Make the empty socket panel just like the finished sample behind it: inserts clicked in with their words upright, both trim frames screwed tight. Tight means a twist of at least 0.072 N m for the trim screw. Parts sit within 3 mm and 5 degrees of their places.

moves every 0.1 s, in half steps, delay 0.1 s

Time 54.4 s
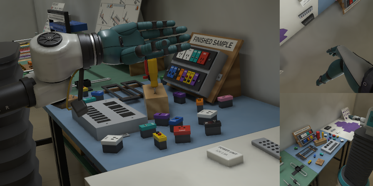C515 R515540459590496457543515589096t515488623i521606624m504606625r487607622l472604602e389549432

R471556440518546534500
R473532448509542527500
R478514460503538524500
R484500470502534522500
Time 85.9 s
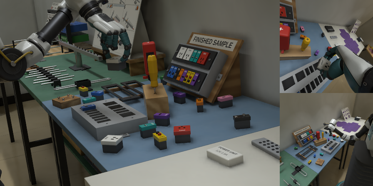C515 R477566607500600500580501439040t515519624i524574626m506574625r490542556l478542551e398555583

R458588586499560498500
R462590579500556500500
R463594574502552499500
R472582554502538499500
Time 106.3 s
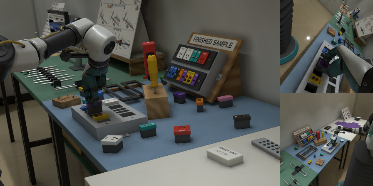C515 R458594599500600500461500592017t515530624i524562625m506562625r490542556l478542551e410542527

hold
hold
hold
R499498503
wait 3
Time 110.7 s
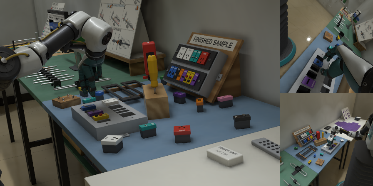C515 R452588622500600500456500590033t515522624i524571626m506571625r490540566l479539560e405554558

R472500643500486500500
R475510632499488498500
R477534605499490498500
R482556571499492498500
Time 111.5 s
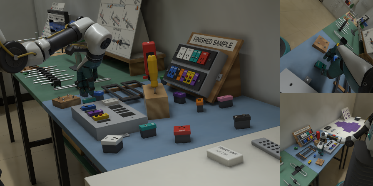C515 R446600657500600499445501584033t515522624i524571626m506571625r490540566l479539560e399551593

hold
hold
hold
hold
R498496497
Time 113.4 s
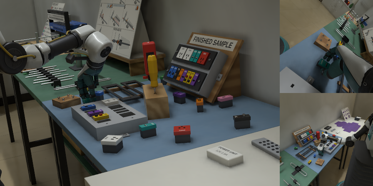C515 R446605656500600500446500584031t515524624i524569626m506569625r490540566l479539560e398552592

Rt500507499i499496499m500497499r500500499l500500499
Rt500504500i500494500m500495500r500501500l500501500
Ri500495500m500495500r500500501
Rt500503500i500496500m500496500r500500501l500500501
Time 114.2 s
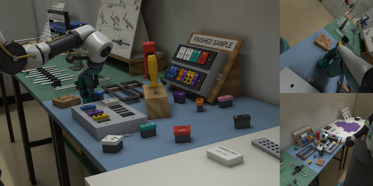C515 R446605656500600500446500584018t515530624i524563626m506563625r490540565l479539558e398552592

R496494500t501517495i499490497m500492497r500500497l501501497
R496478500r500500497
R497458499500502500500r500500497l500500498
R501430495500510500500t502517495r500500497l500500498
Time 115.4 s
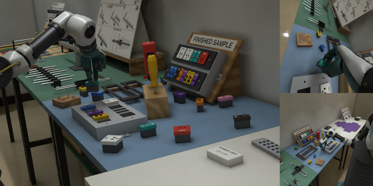C515 R453588645500600500522500597017t515530624i524562625m506563625r490542557l478542551e388560577

R522498463500576500500
R520498464500576500500
R521498462499574498500
R521498462497574499500
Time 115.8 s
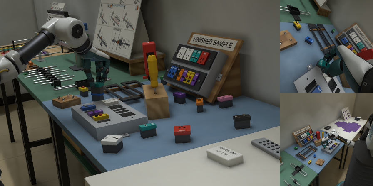C515 R458588638500600501564500577017t516530624i524562625m506563625r490542556l478542551e382561575

R522498463497574499500
R520500464497576499500
R520500464497576499500
R522498463497576499500
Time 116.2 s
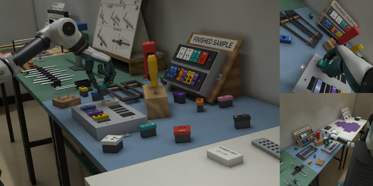C515 R463588629500600500596500528017t516530624i524562625m506563625r490542556l478542551e376562579

R522498463497576499500
R522498463499576498500
R522498463500576500500
R521498462498576501500
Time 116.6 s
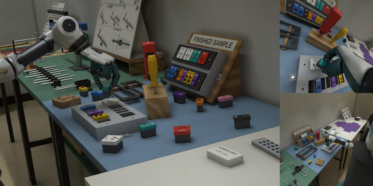C515 R468588621500600501597500476017t516530624i524562625m506563625r490542556l478542551e380560583

R521498462498576501500
R522496463498576501500
R522496463498574501500
R522504463497572499500
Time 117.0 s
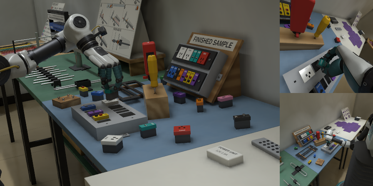C515 R473588613500600500572501430017t516530624i524562625m506563625r490542556l478542551e390557587

R519514465497568499500
R514524473500552500500
R507526484500532500500
R502518492500516500500
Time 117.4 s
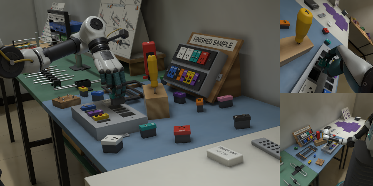C515 R476593608500600500541500409017t516530624i524562625m506563625r490542556l478542551e398553588

hold
hold
hold
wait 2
R497496502
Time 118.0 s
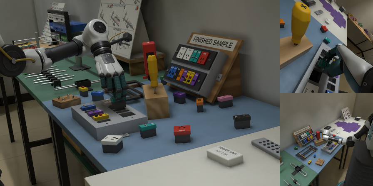C515 R476594607500600500539500408017t516530624i524562625m506563625r490542556l478542551e398553588

hold
hold
R498496501
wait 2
R498496497501500497500
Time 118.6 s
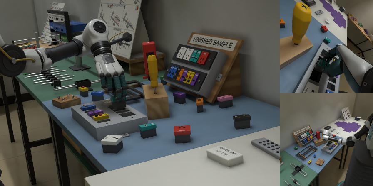C515 R476594608500600500539500408017t516530624i524562625m506563625r490542556l478542551e398553589

R499496494
R497500495501502497500
R496506498
R497510499
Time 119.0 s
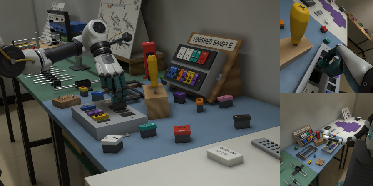C515 R476594607501600501538500408017t516530624i524562625m506563625r490542556l478542551e398553588

R497512499
R497522499
R497532499t501517495m500493498r500501500
R496526500
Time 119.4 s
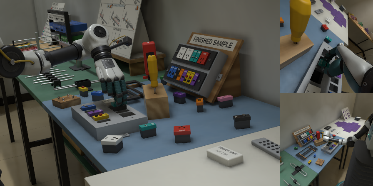C515 R476599607501600500538500408017t516530624i524562625m506563625r490542556l478542551e398554588

hold
hold
R498498501t501513496i498493498m500495498
R498500501t500504499i499498499m500498499
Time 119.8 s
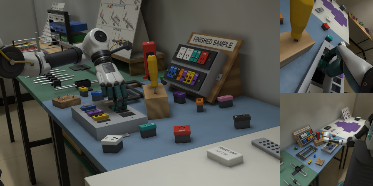C515 R476601607501600500538500408017t515530624i524562625m506563625r490543556l478542551e397554588

R498496501t500499500i500501500m500501500
R497490499t500497500i501503500m500503500
R497476499t500495500i501505500m500505500
R497466502t500493500i500508500m500507500r500498503l500498504
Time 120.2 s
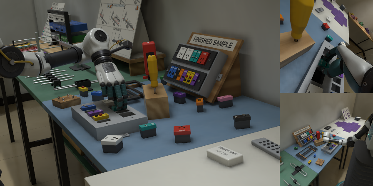C515 R476599607501600500538500408024t515526624i525565626m506566625r490543556l478542551e397554588

R494472513t500496500i499505500m500505500r500497504l500499503
R490486522498500501500t500499500m500502500r500498506l501498506
R487496529l500499503
R487500529499500503500l500500503
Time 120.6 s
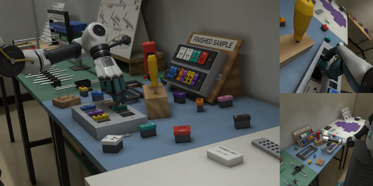C515 R475596611501600500538499408033t515523624i524571626m506571625r490540562l479539556e397553591

R490508518r500500502l500500502
R496514505r500500502l501499502
R497522499r500500502l501500501
R497524499r500500502l500500501
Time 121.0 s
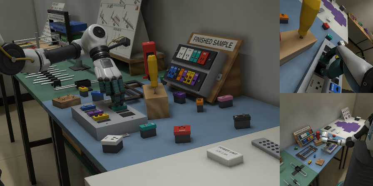C515 R474598613500600499538499408031t515523624i523569625m506569625r490540565l479539559e397552593

R496526500l500500501
Ri501502501m500502501
Ri501503501m500503501
hold
Ri501504501m500504502
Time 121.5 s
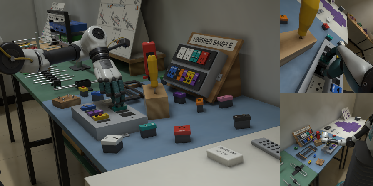C515 R474599612502600499538498407030t515523624i523568624m506568624r490540566l479539560e397552593

R495508503t500488500i501517501m500518502
R495482503i501520501m500521501
R503460493502496503500i501521501m500521501
R514446480503490501500i500506500m500508500
R530450456502478499500t500499500i500496500m500496500
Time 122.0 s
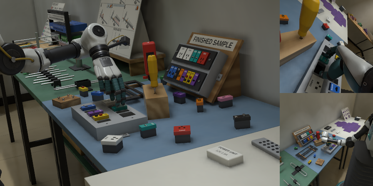C515 R475594612500600500540500408063t515512624i524589626m506590625r490540566l479539560e398552591

R548460429500464500500i499493500m500493500
R568470408500452500500m500494500
R579484394500444500500
R583492389500442500500i500499500
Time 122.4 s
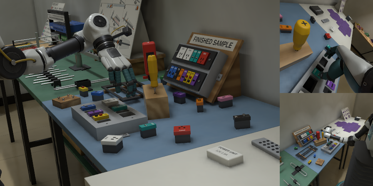C515 R484588600500600500559500419057t515511624i524583626m506584625r490540566l479539560e401554579

R583496389500442500500
R582494392501444497500
R582494392501444497500
R579500394502444499500
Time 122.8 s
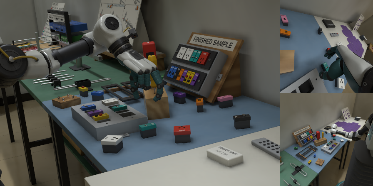C515 R504588575500600500588500453056t515511624i524582626m506583626r490540566l479539560e412547544

R579508394500446500500
R567526410502454499500
R550550435501468497500
R527560463501482497500
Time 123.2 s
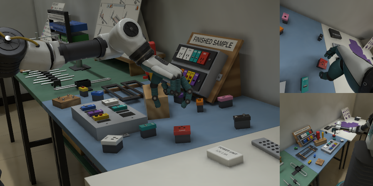C515 R517590557499600500599501484056t515511624i524582626m506583626r490540566l479539560e417538532

R509550488
R499532498500498500500
hold
hold
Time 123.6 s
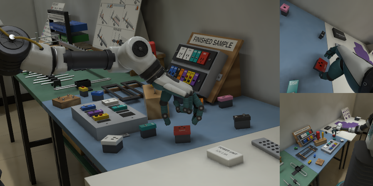C515 R521601552499600500600501493056t515511624i524582626m506583626r490540566l479539560e419539536

hold
hold
hold
R497506502
R497514502
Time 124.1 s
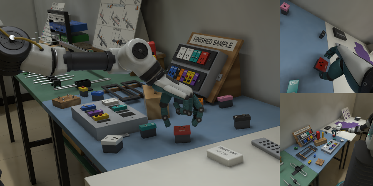C515 R521601552500600500600500493056t515511624i524582626m506583626r490540566l479539560e418539536

R499518503501500497500
R499514503
R497508502
hold
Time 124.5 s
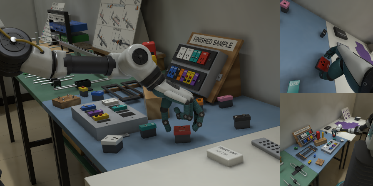C515 R521605552501600500600499493056t515511624i524582626m506583626r490540566l479539560e418541539

hold
R498496501
hold
Rt500512500i500488500m500488500
hold
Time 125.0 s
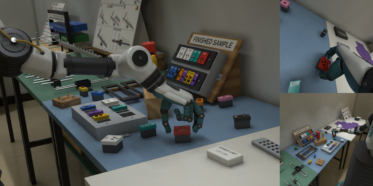C515 R521605552501600500600499493051t515514625i524579626m506580626r490540566l479539560e418541539

Rt500502500i500499500m500499500
Rt501507499i500499499m500499499r500500499l500500499
Rt501514498i499496499m500496498r500500497l501500497
Rt501516497i499492499m500492498
R497486499i499492499r500500497l501501497
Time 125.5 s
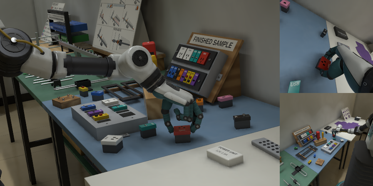C515 R521605552501600500600499493041t515520624i523576625m506576625r490540564l479539558e418541539

R497466499t501516496i499489498m500490497r500500497l501500497
R495438503500494500500r500500497l500500498
R488414512500484500500r500500497l500500498
R475416524500466500500
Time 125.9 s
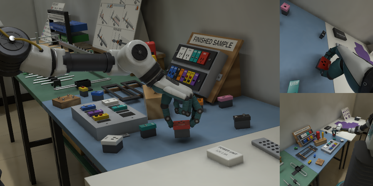C515 R521597553501600500600499495040t515519624i523574625m507575625r490540560l479539554e418537531

R461442540500446500500t501518496m499491498r500501497l500501498
R452472548501432502500
R448488553501424502500
R449494554501422502500r499501499l500501499
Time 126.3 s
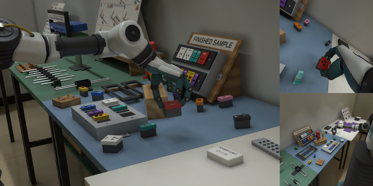C515 R513588560501600500594500533040t515519624i523574625m506574625r490541557l479540552e417529518

R449496554501422502500
R449496554500420500500
R447496555502420499500r500501499l500501499
R448496557503422501500
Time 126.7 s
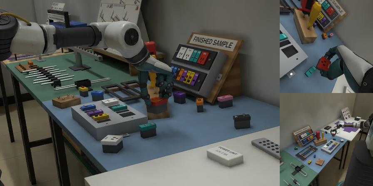C515 R504588569500600499569500573040t515519624i523574625m506574625r490541557l478541552e418526516

R448496557501422502500
R450496556501422502500
R447496555503420501500
R449500554503422501500
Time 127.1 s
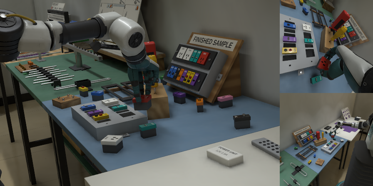C515 R493588582500600500515500599040t515519624i523574625m506574625r490542556l478542551e421530525

R450508553500426500500
R458518546500438500500
R469526533501456502500
R481524519499474503500t500517497r500501500
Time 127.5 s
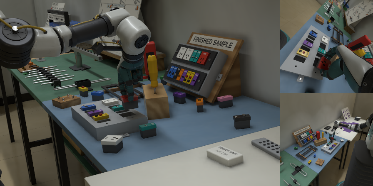C515 R484591591500600501468500595040t515519624i523574625m506574625r490542556l478542551e423536539

R491512508
hold
hold
hold
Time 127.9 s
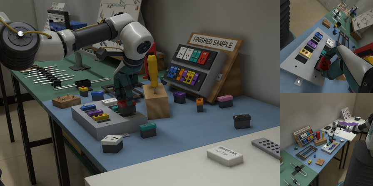C515 R483594593499600500461500592040t514519624i523574625m506574625r490543556l478542551e423538542

R496498500
R495502499500502500500
hold
R497502499
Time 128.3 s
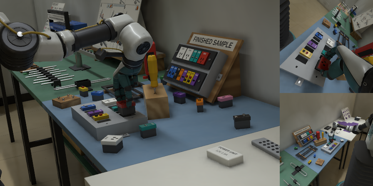C515 R482594592499600500461499592040t514519624i523574625m506574625r490543556l478542551e422538541

R498504501
R498510501
R498520501
R497532499
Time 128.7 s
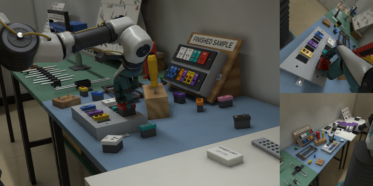C515 R483597592499600500462499592040t514519624i523574625m506574625r490543556l478542551e422538543

R496524500
hold
hold
R497496499
Rt502518496i500492498m500492498
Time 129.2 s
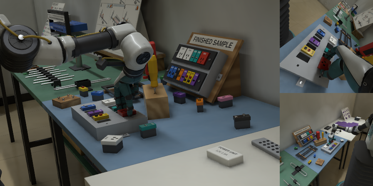C515 R482601592499600500461499592040t514519624i523574625m506574625r490543556l478542551e422539545

R498498501t501509498i500496499m500496499
R498498501t499500500i499500500m500499500
Rt500498500i500502500m500502500
R497492499t500496500i500504500m500504500
R497482499t500494500i500507500m500507500r500499502l500499501
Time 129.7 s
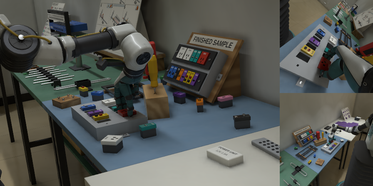C515 R482601592499600500461500592044t514517624i523576625m506576625r490543556l478542551e422539545

R497468499t501495500r500500504l501497503
R500468493i500503500r500499503l500499504
R507480477499500498500r500498506l500500504
R514492466r500498505l501499504
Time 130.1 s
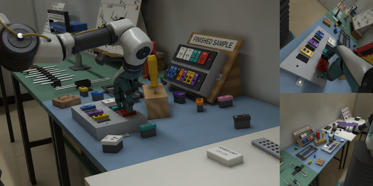C515 R483597592499600500462500592055t515512624i523582625m506582625r490542559l478540554e422538542

R517498462r500499505l501499504
R512502469502500499500r500500502l501499503
R503510486r500500502l500500502
R498520497r500500501
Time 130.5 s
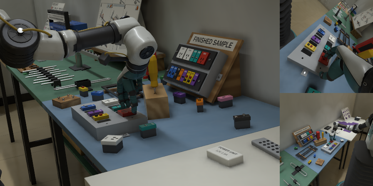C515 R486597585500600501461499592055t515511624i523582625m506582625r490540565l479539559e424536540

R498524501
R497524499
R497524499i500501501m500501501
hold
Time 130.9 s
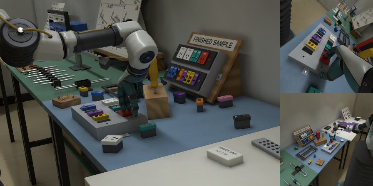C515 R486599585500600503461498592054t515511624i523581625m506581624r490540566l479539559e425536542

R497522499i501502501
hold
R497518499i500503501m500503501
R497494499m500503502
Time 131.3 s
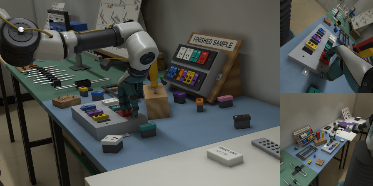C515 R486599585499600503461497592054t515511624i524581625m507581624r490540566l479539559e425535542

R496470498i500503501
R492454491495494499500m500502501
R486448473496484498500i500499500m500499499
R478454443499466498500
